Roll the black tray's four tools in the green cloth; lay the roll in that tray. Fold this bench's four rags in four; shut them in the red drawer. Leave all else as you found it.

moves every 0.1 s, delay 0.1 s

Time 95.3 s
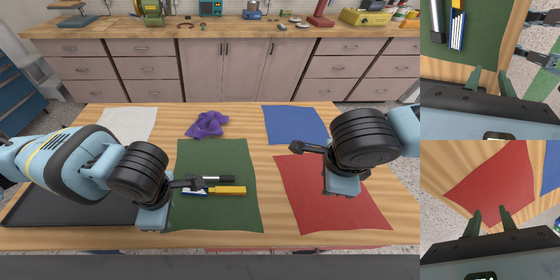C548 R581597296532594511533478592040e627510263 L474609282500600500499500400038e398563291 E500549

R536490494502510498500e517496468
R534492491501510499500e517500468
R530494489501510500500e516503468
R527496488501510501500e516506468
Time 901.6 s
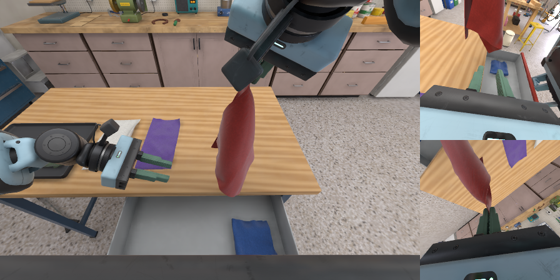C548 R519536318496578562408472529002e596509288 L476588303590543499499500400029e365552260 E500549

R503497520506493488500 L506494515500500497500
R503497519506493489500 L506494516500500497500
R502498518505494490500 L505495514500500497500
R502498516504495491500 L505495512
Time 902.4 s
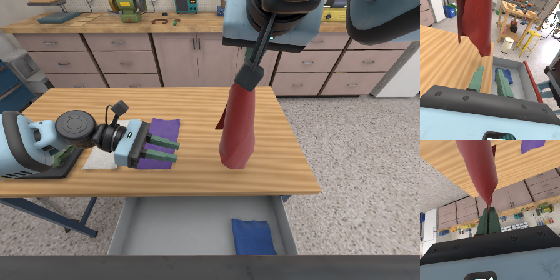C548 R520534331505569572401496511002e594508289 L480584314593536499499500400029e370554267 E500549

R500500500 L500500500
hold
hold
hold
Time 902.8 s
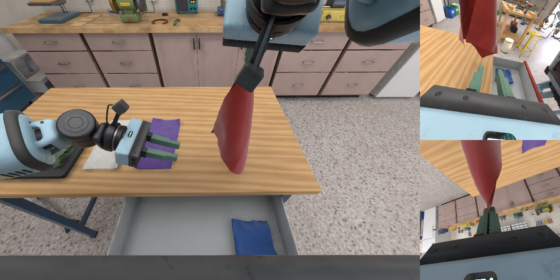C548 R520534331505569572401495511002e594508289 L480584314593536499499500400029e370554267 E500549

hold
hold
hold
hold
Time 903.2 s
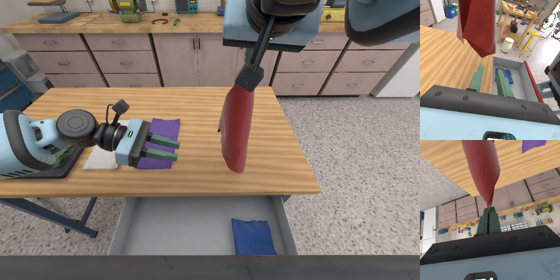C548 R520534331505569572401495511002e594508289 L480584314593536499499500400029e369554267 E500549

hold
hold
hold
hold
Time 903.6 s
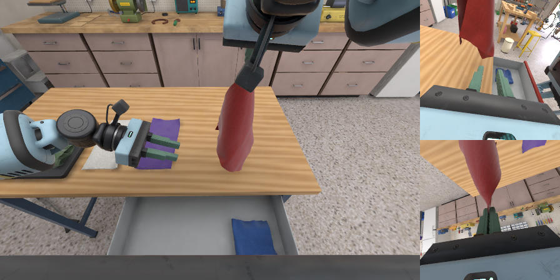C548 R520534331505569572401495511002e594508289 L480584314593536499499500400029e369554267 E500549

hold
hold
hold
hold
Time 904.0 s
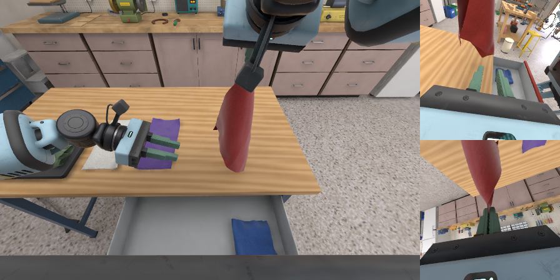C548 R520534331505569572401495511002e594508289 L480584314593536499499500400029e369554267 E500549

hold
hold
hold
hold
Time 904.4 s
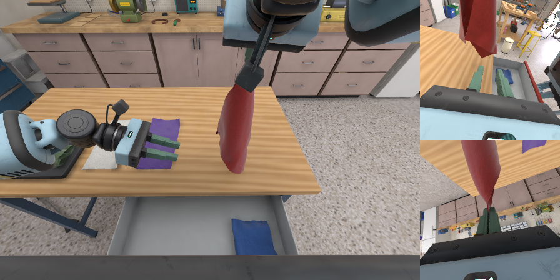C548 R520534331505569572401495511002e594508289 L480584314593536499499500400029e369554267 E500549

hold
hold
hold
hold
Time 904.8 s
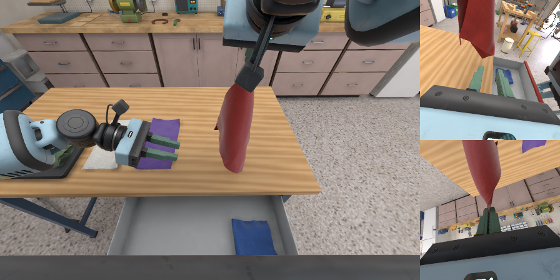C548 R520534331505569572401495511002e594508289 L480584314593536499499500400029e369554267 E500549

hold
hold
hold
hold
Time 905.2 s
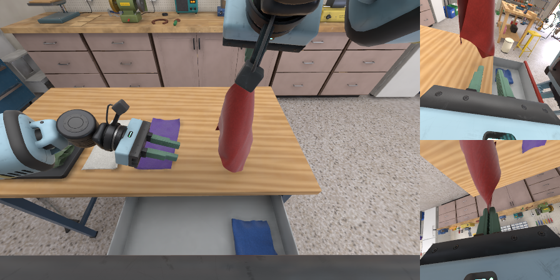C548 R520534331505569572401495511002e594508289 L480584314593536499499500400029e369554267 E500549

hold
hold
hold
hold
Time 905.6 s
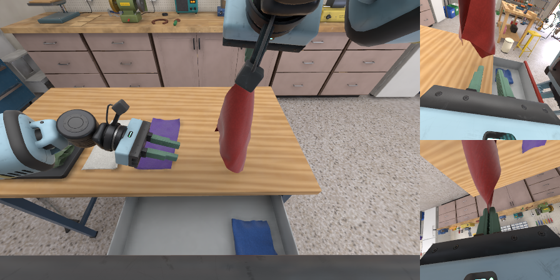C548 R520534331505569572401495511002e594508289 L480584314593536499499500400029e369554267 E500549

hold
hold
hold
hold
hold
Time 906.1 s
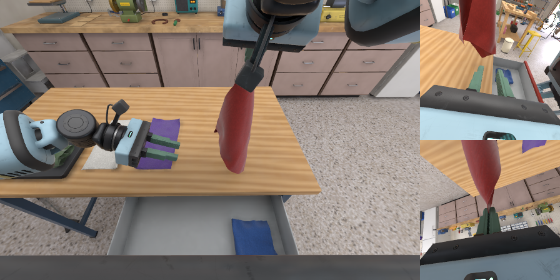C548 R520534331505569572401495511002e594508289 L480584314593536499499500400029e369554267 E500549

hold
hold
hold
hold
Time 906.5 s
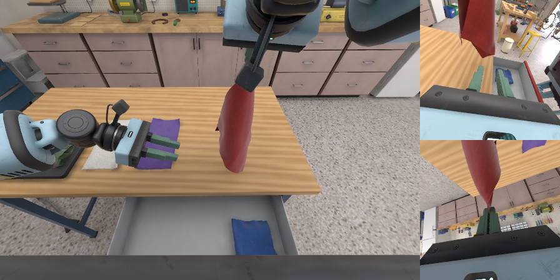C548 R520534331505569572401495511002e594508289 L480584314593536499499500400029e369554267 E500549

hold
hold
hold
hold
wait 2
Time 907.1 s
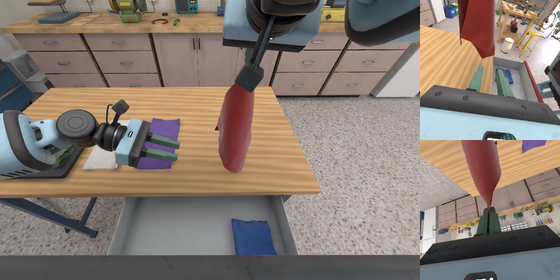C548 R520534331505569572401495511002e594508289 L480584314593536499499500400029e369554267 E500549

hold
hold
hold
hold
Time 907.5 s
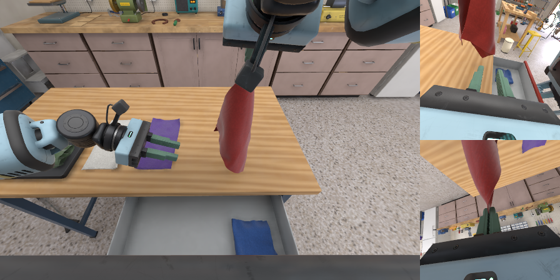C548 R520534331505569572401495511002e594508289 L480584314593536499499500400029e369554267 E500549

hold
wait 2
R499500499498498499500
R499500499497495499500
R499500499497493500500
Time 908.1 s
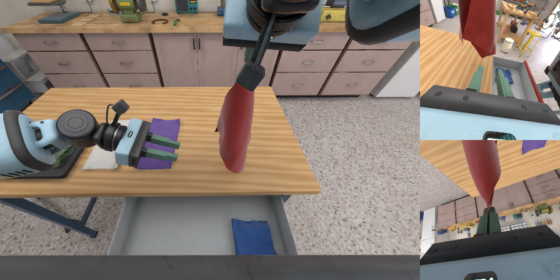C548 R520534331503571570400496508002e595509289 L480584314593536499499500400029e370554267 E500549

R499500498496491500500
R498500497495490499500
R497500498495489499500
R497501498495487499500e509503497
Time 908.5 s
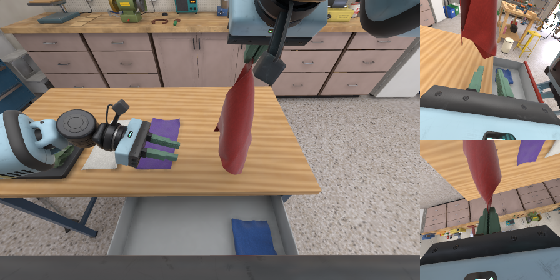C548 R519534330494575565400497494002e598510288 L480584314593536499499500400029e369554267 E500549

R497501497495486500500
R498500496496486500500
R498500496496486499500
R497500497496485498500
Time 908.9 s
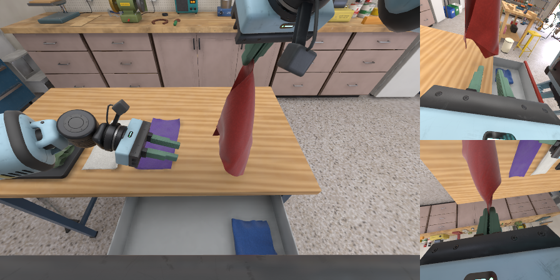C548 R518534329482580558404497473002e602513287 L480584314593536499499500400029e369554267 E500549

R497500497496485498500
R497500497496485498500
R498499496497486498500
R498500497497487497500
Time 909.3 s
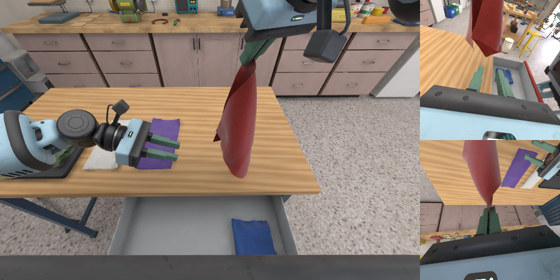C548 R517534327472584547413499451002e603516288 L480584314593536499499500400029e369554267 E500549

R498500497497488496500
R498500497497488495500
R498501497497488494500
R498501496497487494500
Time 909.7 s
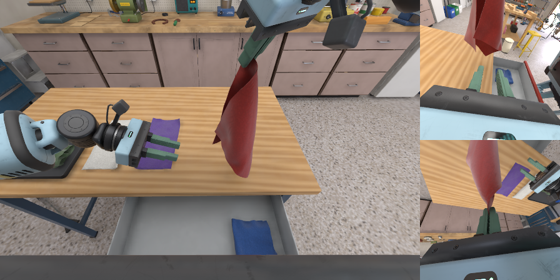C548 R516534326471588538423503436002e602516289 L480584314593536499499500400029e369554267 E500549

R498500496496486494500
R498500497496486494500
R497500497496486494500e492498503
R497500496496486494500
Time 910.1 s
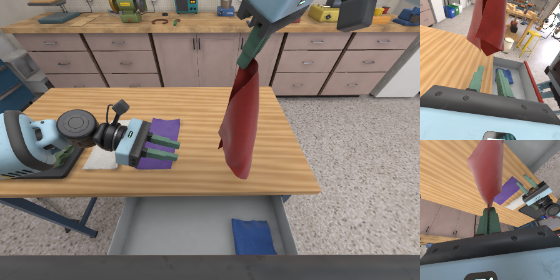C548 R515534324472592528436504423002e599516290 L480584314593536499499500400029e369554266 E500549

R497500496496486495500
R497499496497486496500
R498501497496487496500
R497500497496487496500
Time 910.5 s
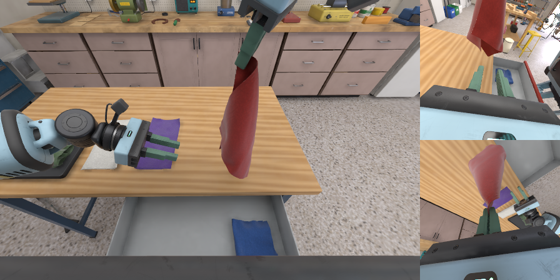C548 R514533322474595518454504411002e595515292 L480583314593536499499500400029e369554266 E500549

R496500497497488496500e487509509
R496501495497490496500e475531518
R498502496497493498500e466548523
Re477535514
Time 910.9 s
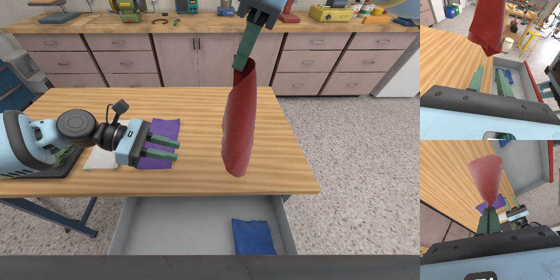C548 R513534321476597509469501405002e585528299 L480584314593536499499500400029e370554267 E500549

R501502500499499500500
hold
hold
hold
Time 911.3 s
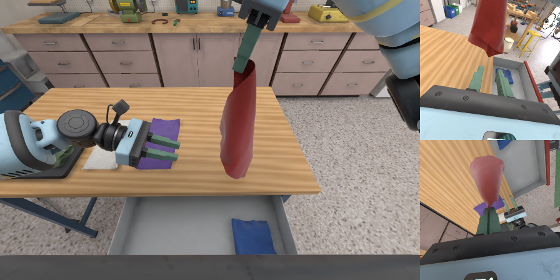C548 R513534321476597509469501405002e583531300 L480584314593536499499500400029e369554267 E500549

hold
hold
hold
hold
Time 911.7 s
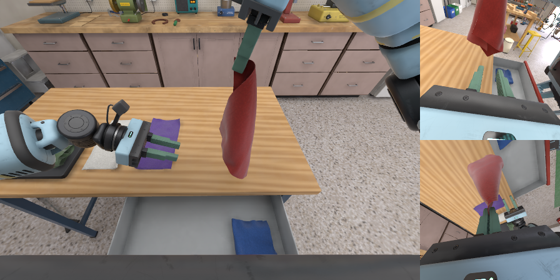C548 R513534321476597509469501405002e583531300 L480584314593536499499500400029e370554267 E500549

hold
hold
hold
hold
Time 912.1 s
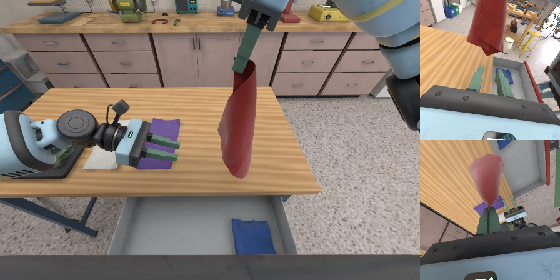C548 R513534321476597509469501405002e583531300 L480584314593536499499500400029e370554267 E500549

hold
hold
hold
hold
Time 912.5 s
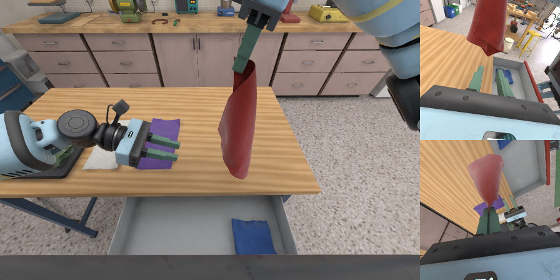C548 R513534321476597509469501405002e583531300 L480584314593536499499500400029e370554267 E500549

hold
hold
hold
hold
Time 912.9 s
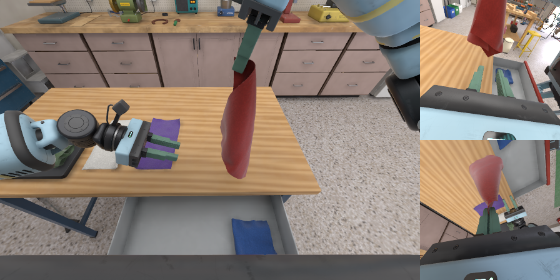C548 R513534321476597509469501405002e583531300 L480584314593536499499500400029e370554267 E500549

hold
hold
hold
hold
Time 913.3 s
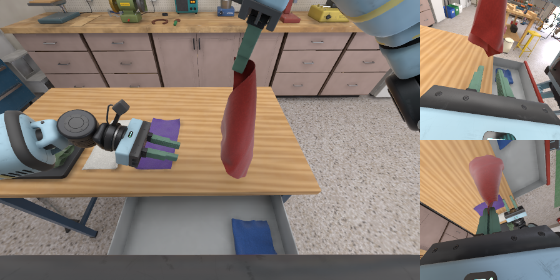C548 R513534321476597509469501405002e583531300 L480584314593536499499500400029e370554267 E500549

hold
hold
hold
hold
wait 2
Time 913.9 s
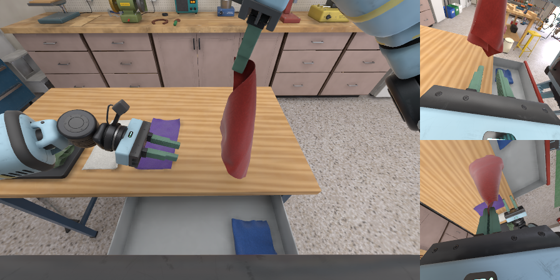C548 R513534321476597509469501405002e583531300 L480584314593536499499500400029e370554267 E500549

hold
hold
hold
hold
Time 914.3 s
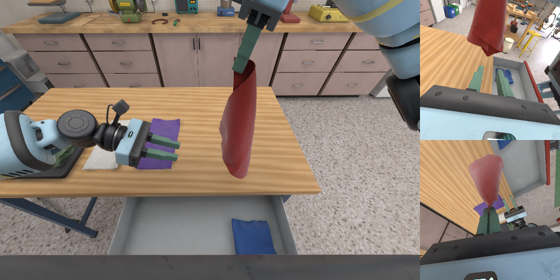C548 R513534321476597509469501405002e583531300 L480584314593536499499500400029e370554267 E500549

hold
hold
hold
L501498503500502500500
L502496506500505501500
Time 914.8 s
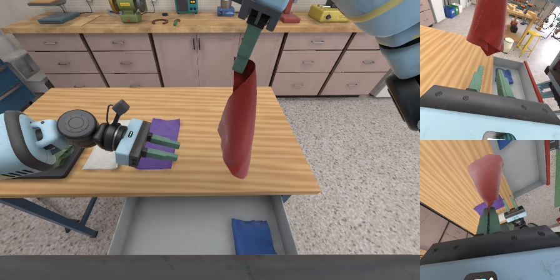C548 R513534321476597509469501405002e583531300 L480584314593536499499500400029e370554267 E500549

L503493508500508502500
L504492510500510503500
L506491512501511504500
L507490513501513504500
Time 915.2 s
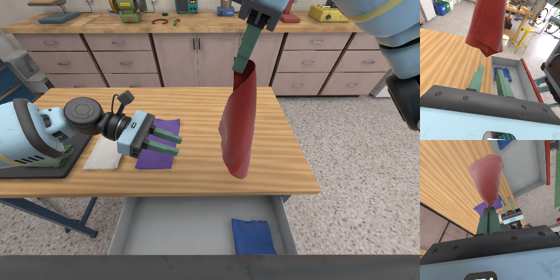C548 R513534321476597509469501405002e583531300 L482581318591539487486500401029e376553275 E500549

L507490513500514503500
L507490514500514502500
L508490513501513502500
L508490512502513502500
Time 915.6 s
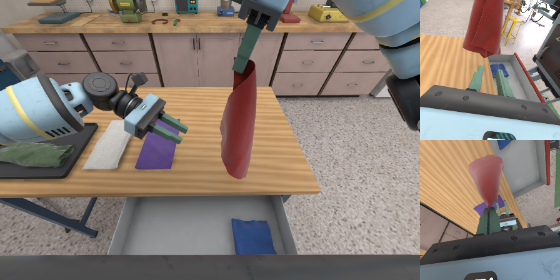C548 R513534321476597509469501405002e583531300 L485576324584544468464500407029e387552285 E500549

L508491512502513502500
L509492513502513502500
L511492514502514503500
L512492514503514504500e543496521
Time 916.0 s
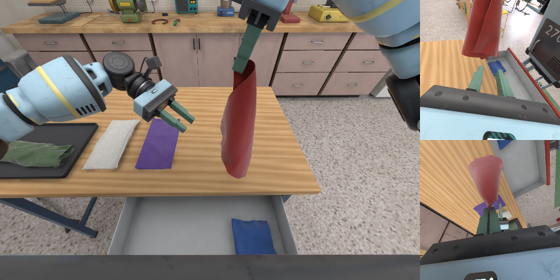C548 R513534321476597509469501405002e583531300 L488573329576547455448501414029e401549295 E500549

L514492514503515503500e548498519
L514494512502515503500
L514494510502514503500
L514494509502513502500
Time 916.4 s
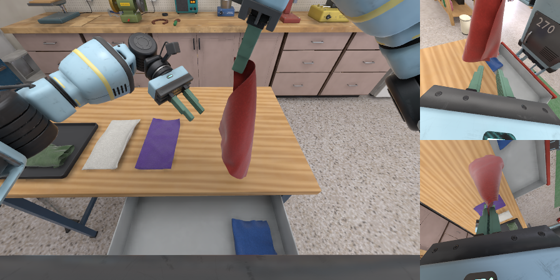C548 R513534321476597509469501405002e583531300 L494569334562552441430501428029e423547302 E500549

L513498505501511502500
L513500501500509501500
L513502496500508501500
L513504493500507500500
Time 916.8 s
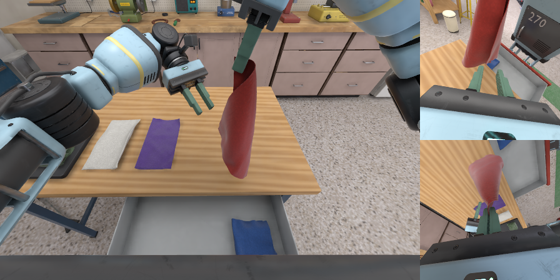C548 R513534321476597509469501405002e583531300 L500568336551553432420500440029e441544303 E500549

L512505493500505500500
L509505494500503500500
L505503496501502500500
hold
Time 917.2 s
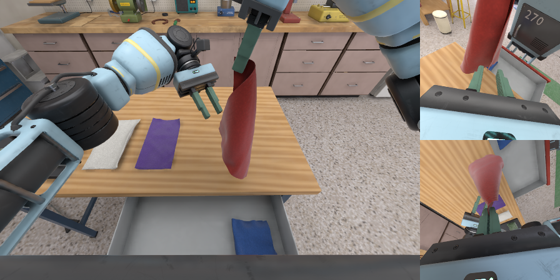C548 R513534321476597509469501405002e583531300 L504570333546554429416500446029e445545303 E500549

L499500500500500500500
hold
L500500500
hold
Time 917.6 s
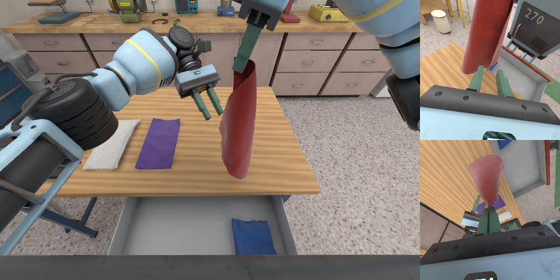C548 R513534321476597509469501405002e583531300 L504570333546554429416500446029e445545303 E500549

hold
L501501498
L502503496
L503504494
L503505493
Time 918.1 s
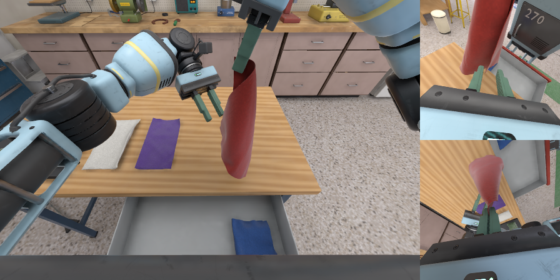C548 R513534321476597509469501405002e583531300 L505571331546554429416500446029e442546303 E500549

L504505491
L504506490
L504506490
L504506491e492502500
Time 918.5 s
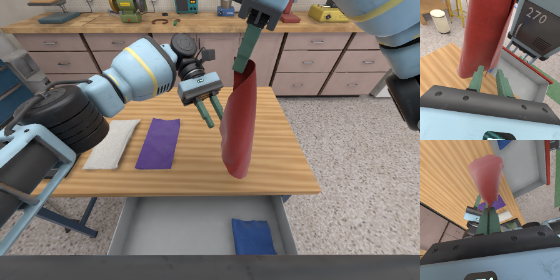C548 R513534321476597509469501405002e583531300 L507574327546554429416500446029e438549303 E500549

L504505491
L503505492
L502504494
L502502496
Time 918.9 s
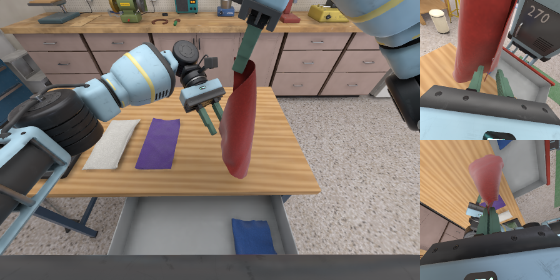C548 R513534321476597509469501405002e583531300 L508576324545554429416500446029e435550303 E500549

hold
hold
L500500500499500500471
hold
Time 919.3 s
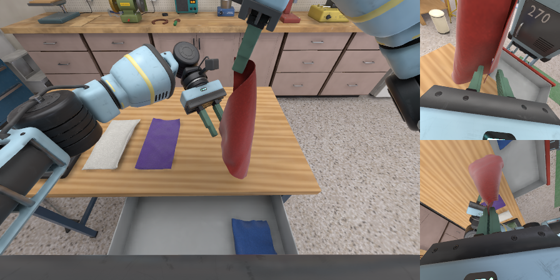C548 R513534321476597509469501405002e583531300 L509576324546553429416500446012e435550303 E500549

hold
hold
hold
hold
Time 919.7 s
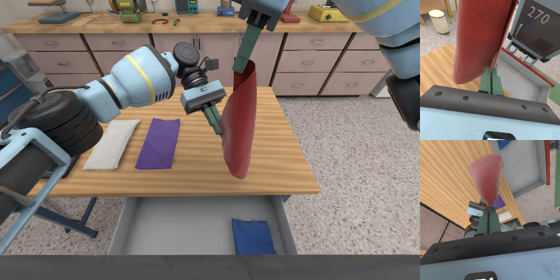C548 R513534321476597509469501405002e583531300 L509576323546553429416500446002e435550303 E500549

hold
hold
R501500501500502500500 L499500501
R501500501500505499500e502496499 L498500501501499501500
R501500501500507499500e506491497 L498499501501497501500
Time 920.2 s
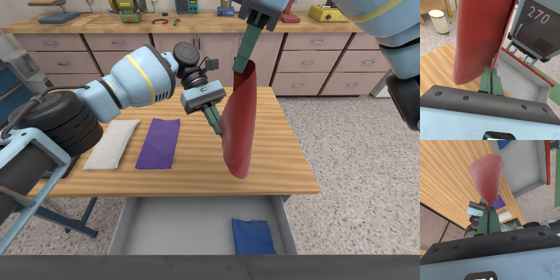C548 R513534321476597509467501406002e584530300 L508576324546553429416500446002e434550303 E500549

R501500501500509500500 L497498502501497500500
R502499502500510500500e507489496 L496497503502497500500
R502500503500511499500e509485494 L496499503502496501500
R503500503500513500500e510483493 L496498502502496502500
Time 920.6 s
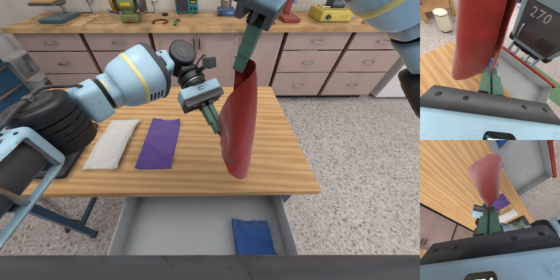C548 R514534322479597513452501412002e587525298 L507575325549556433419500441002e430549303 E500549

R502500502501514500500e509484493 L496498503502495501500
R503501503500514500500e508484493 L495498503502495501500
R503500503500515500500e507483493 L495497503502495502500
R503500504500516500500e506483492 L495497503502495502500e494498501
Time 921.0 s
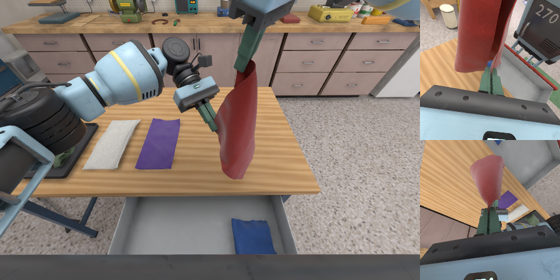C548 R515535324482597517437501422002e590518295 L505575326552558437423500437002e425548302 E500549

R503499503501516500500e505483492 L495496504502494502500e488494498
R503500503500516500500 L494497504502494502500e487493498
R504502503499516501500 L494499503502494502500e487495499
R503500504500515501500 L495495504502494502500
